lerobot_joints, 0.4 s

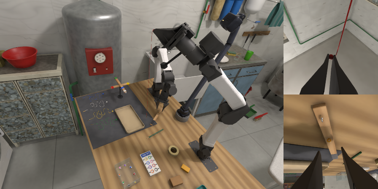R joints 78 -24 142 38 110 35, 143 -91 47, 42 30 -86, -62 79 -3, 39. L joints 38 -3 54 7 76 3, 339 29 654, 50 -70 51, 78 62 9, 8. Camera 665 566 854, -37 -68 -64, -91 41 8
{"right_j1.pos": 77.6, "right_j2.pos": -24.5, "right_j3.pos": 142.0, "right_j4.pos": 38.3, "right_j5.pos": 110.4, "right_j6.pos": 34.8, "right_grip.pos": 52, "left_j1.pos": 37.7, "left_j2.pos": -2.8, "left_j3.pos": 54.1, "left_j4.pos": 7.3, "left_j5.pos": 75.9, "left_j6.pos": 2.6, "left_grip.pos": 11}

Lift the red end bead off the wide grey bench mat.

{"right_j1.pos": 77.6, "right_j2.pos": -24.5, "right_j3.pos": 142.0, "right_j4.pos": 38.3, "right_j5.pos": 110.4, "right_j6.pos": 34.8, "right_grip.pos": 52, "left_j1.pos": 37.8, "left_j2.pos": -2.8, "left_j3.pos": 54.1, "left_j4.pos": 7.3, "left_j5.pos": 75.9, "left_j6.pos": 2.6, "left_grip.pos": 7}
